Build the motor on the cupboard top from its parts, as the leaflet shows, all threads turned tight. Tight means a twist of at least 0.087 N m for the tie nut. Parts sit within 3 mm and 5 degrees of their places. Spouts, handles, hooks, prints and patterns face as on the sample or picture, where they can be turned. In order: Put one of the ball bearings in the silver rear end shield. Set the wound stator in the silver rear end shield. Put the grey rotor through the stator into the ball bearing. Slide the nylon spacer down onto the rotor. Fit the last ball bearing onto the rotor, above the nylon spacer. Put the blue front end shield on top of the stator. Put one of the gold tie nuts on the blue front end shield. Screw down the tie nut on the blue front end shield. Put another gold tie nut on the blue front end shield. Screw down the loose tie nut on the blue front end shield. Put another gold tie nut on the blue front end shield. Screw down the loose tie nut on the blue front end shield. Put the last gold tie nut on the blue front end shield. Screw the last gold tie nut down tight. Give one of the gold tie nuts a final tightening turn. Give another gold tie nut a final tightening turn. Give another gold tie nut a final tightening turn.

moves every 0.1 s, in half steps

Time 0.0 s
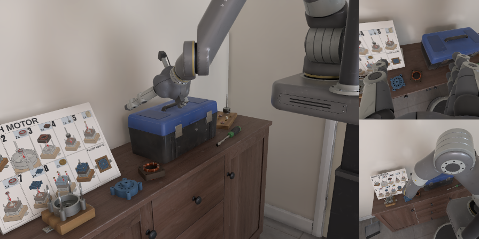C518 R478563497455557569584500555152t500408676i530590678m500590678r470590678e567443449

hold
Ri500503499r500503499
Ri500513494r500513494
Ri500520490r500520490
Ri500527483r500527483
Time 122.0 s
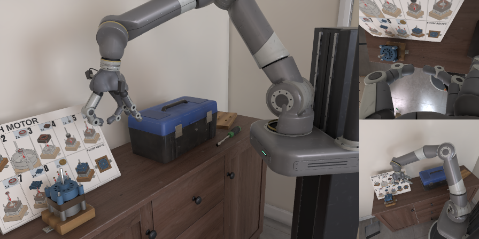C518 R440575483479598500561513578018t500477657i530624657m500518660r470620661e543477513

R550486563504498519500t500501500i500501500m500498499r500504496
R548488561504498519500t500501501m500503501r500503497e593458455
R548488561506498519500e590458423
R552488564508500517500r500503497e583466402
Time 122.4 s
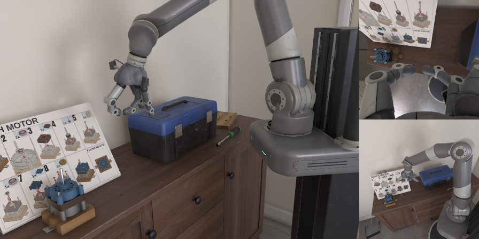C518 R451572497464593503557519580015t500479657i530624657m500517659r470618662e565467502

R553490568510500515500m500501501r500503497e569478395
R555492572512500515500r500503497
R560490581513500511500
R569492588515498506500
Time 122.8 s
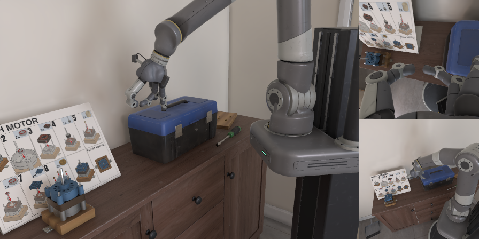C518 R463570514453588512555518582016t500479658i530624657m500519660r470616664e579464480

R571496592516498500500
R569498594515500495500
R567500593515500493500r500506495
R569500592515500492500
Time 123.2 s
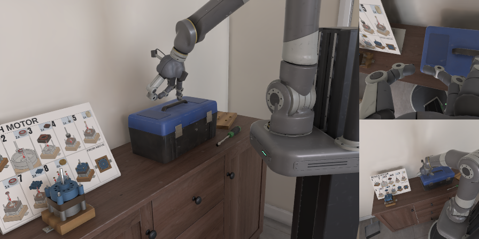C518 R479570535454586521554509584016t500479658i530624657m500519660r470616664e584464473

R571500592515500490500
R569500594515500490500r500505496
R569502594515502490500r500505496
R569502594515502488500r500505496
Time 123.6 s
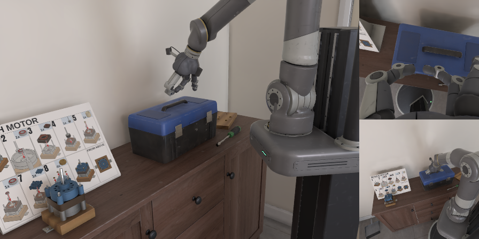C518 R494569556460586530554496584016t500479658i530624657m500519660r470621660e585464474

R569500594513500487500r500504496
R569500594511500487500
R569500594511500487500r500503497
R569500594512500485500
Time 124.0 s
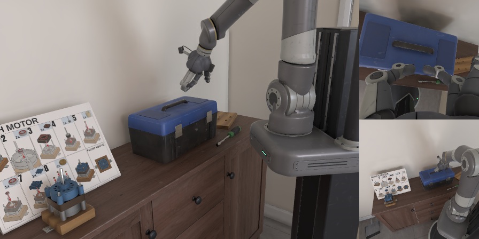C518 R510570577468587538552483583016t500479658i530624657m500519660r470621660e583463480

R569502594510502485500
R566504595507502487500r500504496
R566510595502500484500
R567516593496500481500
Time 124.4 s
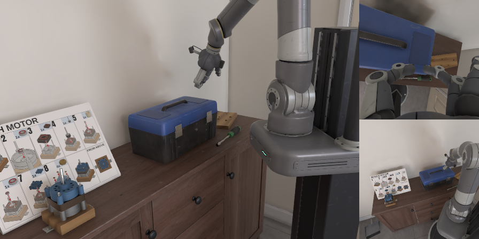C518 R525571598477588541550474583016t500479658i530624657m500519660r470622659e581464492

R566524595488500481500r500503497
R565530593482498480500
R563542591478498482500r500503497e492532620
R559554587474498483500
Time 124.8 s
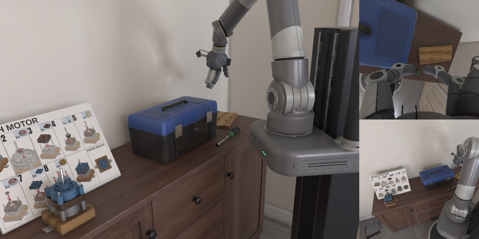C518 R540578619490595528545479587016t500479658i530624657m500519660r470621660e578468516

R554566580473498487500
R547578571473498489500r500503497
R542588561477496492500
R539596554481496494500
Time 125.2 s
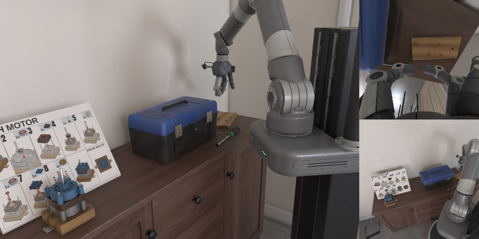C518 R552595635498600507542494591016t500479658i530624657m500519660r470620661e576483544

R533600548486498497500r500503497e505576587
R532596544494498497500e511568570
R526580537r500503497
R517564526r500503497
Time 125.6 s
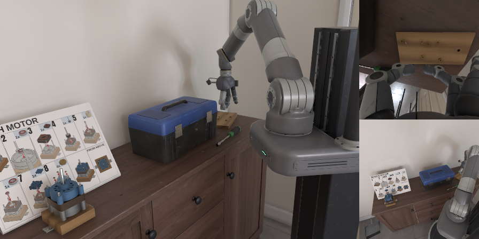C518 R559616644500600499540501592016t500479658i530624657m500519660r470619662e578499560

R508550515r500506494
R505536507502500500500
R502516502r500507494
hold
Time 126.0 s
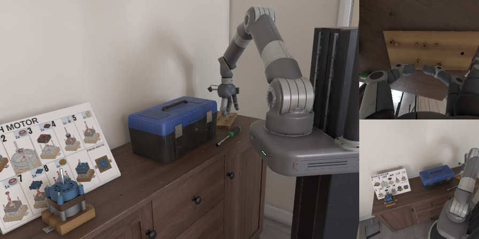C518 R560625646500600500540500592016t500479658i530624657m500519660r470620662e578504564

Rr500504497
Rr500503497
hold
R500500500
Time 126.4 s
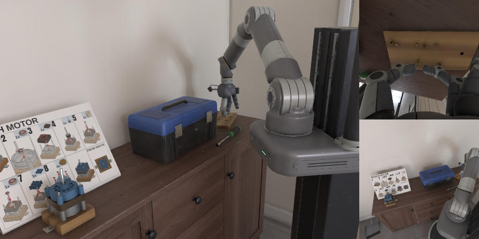C518 R560624646500600500540500592016t500479658i530624657m500519660r470624658e578504564

R498514498
R496534498500498500500
R498538498
R500528498
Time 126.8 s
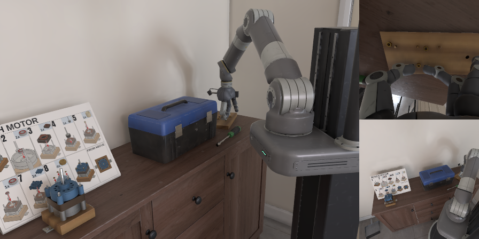C518 R560630646500600500539500592016t500479658i530624657m500519660r470625657e577506566

R500514498
R500504500
hold
hold
Rt500502500m500498500
